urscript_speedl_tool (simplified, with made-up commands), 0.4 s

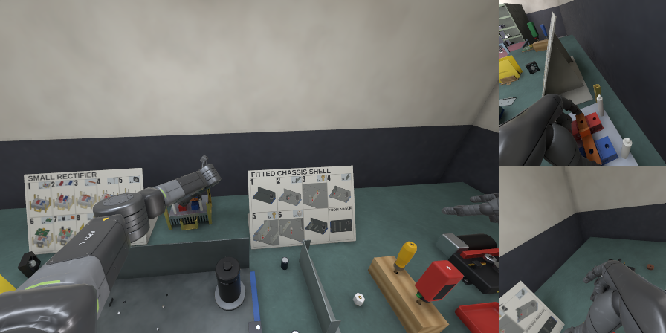R 448 276 311, -28 64 72, 93 0 36, 54, tips 15 0 124, 15 94 125, 6 44 74, -10 40 66, -21 39 59. L -269 553 662, -8 91 41, 99 2 15, 58, tips 15 3 125, 15 -96 126, 7 -45 62, -10 -43 56, -22 -42 51. Base. Head 24 31. Camera 657, 0 51 86, 100 0 0

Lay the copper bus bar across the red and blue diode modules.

right: speedl(in_tool([0.000, 0.000, 0.000, 0.00, 0.00, 0.00]), a=5)
right: rq_move(110)
right: set_thumb([0.000, 0.000, 0.000])
right: set_index([0.000, 0.000, 0.000])
right: set_middle([0.000, 0.000, 0.000])
right: set_ring([0.000, 0.000, 0.000])
right: set_little([0.000, 0.000, 0.000])
left: speedl(in_tool([-0.005, 0.001, 0.013, -0.04, 0.00, -0.02]), a=5)
left: rq_move(141)
left: set_thumb([0.000, 0.000, 0.000])
left: set_index([0.000, 0.000, 0.000])
left: set_middle([0.000, 0.000, 0.000])
left: set_ring([0.000, 0.000, 0.000])
left: set_little([0.000, 0.000, 0.000])
set_base([0.000, 0.000, 0.000])
set_head([0.00, 0.00])
